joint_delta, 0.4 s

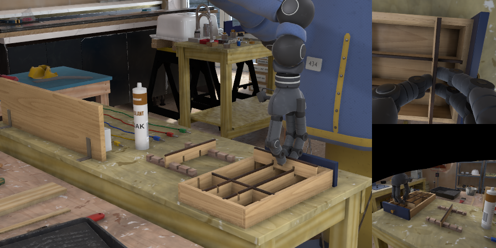R joints 120 4 -107 110 -67 22 16, 600 172 70, 2 0 -100, -100 0 -2, 0, tips 0 -12 176, 15 10 177, -15 10 178. Torso joints 451. Camera 1707 989 550, -66 -70 -28, -72 69 -2

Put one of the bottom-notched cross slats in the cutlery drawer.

R477501491472503533473500t500522489i500483492m500483492
